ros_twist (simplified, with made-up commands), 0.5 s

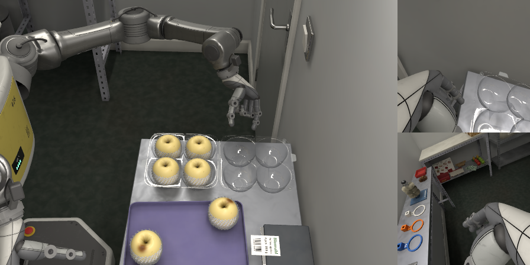R 355 -472 273, 76 -13 -64, -45 -82 -36, 104, tips 9 -10 133, 25 112 135, 7 113 135, -11 113 131. L 736 124 75, -12 -73 -67, -83 -29 47, 43, tips 12 -10 134, 16 -92 136, 7 -47 80, -11 -44 71. Base. Camera 580 -837 1023, 2 70 -71, 100 -2 0

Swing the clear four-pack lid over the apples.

right_twist: {linear: {x: 0.000, y: 0.000, z: 0.000}, angular: {x: 0.00, y: 0.00, z: 0.00}}
right_gripper: {position: 0.104}
right_thumb: {thumb_x: 0.000, thumb_y: 0.000, thumb_z: 0.000}
right_index: {index_x: 0.000, index_y: 0.000, index_z: 0.000}
right_middle: {middle_x: 0.000, middle_y: 0.000, middle_z: 0.000}
right_ring: {ring_x: 0.000, ring_y: 0.000, ring_z: 0.000}
left_twist: {linear: {x: 0.001, y: -0.063, z: -0.018}, angular: {x: -0.02, y: -0.06, z: -0.02}}
left_gripper: {position: 0.040}
left_thumb: {thumb_x: -0.001, thumb_y: -0.006, thumb_z: 0.000}
left_index: {index_x: 0.000, index_y: 0.011, index_z: 0.000}
left_middle: {middle_x: 0.000, middle_y: 0.000, middle_z: -0.002}
left_ring: {ring_x: 0.000, ring_y: -0.001, ring_z: -0.002}
cmd_vel: {linear: {x: 0.000, y: 0.000}, angular: {z: 0.000}}
